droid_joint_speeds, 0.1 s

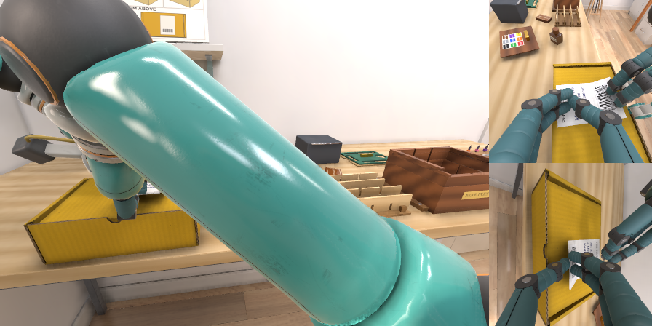R joints 49 -3 -37 101 -1 -93 46, 495 106 897, 62 24 -75, 76 4 65, 0, tips 0 -9 145, 12 5 146, -12 6 147. L joints 66 33 -22 56 90 -92 14, 583 116 913, -9 -70 -70, -99 13 0, 0, tips 0 4 145, 12 -4 146, -12 -6 146. Torso joints 468. Base. Head -10 22. Camera 199 -17 1056, 91 -16 -37, -18 -98 0

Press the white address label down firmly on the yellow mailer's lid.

[0.00, 0.00, 0.00, 0.00, 0.00, 0.00, 0.00, 1.00, 0.000, 0.000, 0.000, 0.000, 0.000, 0.000, 0.000, 0.000, 0.000, -0.01, -0.11, -0.04, -0.14, -0.06, 0.10, -0.10, 1.00, 0.000, 0.000, 0.000, 0.000, 0.000, 0.000, 0.000, 0.000, 0.000, 0.000, 0.000, 0.000, 0.00, 0.00, 0.00]
